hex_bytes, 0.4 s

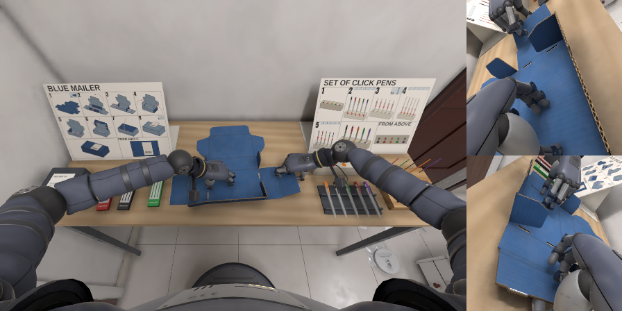R 205 652 363, -19 98 2, -98 -19 9, 31, tips 16 15 107, 16 78 108, 6 44 75, -10 40 66, -21 39 59. L -50 653 334, -1 100 5, -96 1 -29, 52, tips 15 -15 124, 24 -84 125, 6 -80 125, -10 -40 66, -21 -39 59. Base. Head 0 54. Camera 671, 0 81 59, 100 0 0

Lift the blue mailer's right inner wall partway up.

82E9806769857E77FDB008008008008008008008008008008008008008008008008008008008008008007AE7FE8117FA7FE8237F9800800800800800800800800800800800800800800
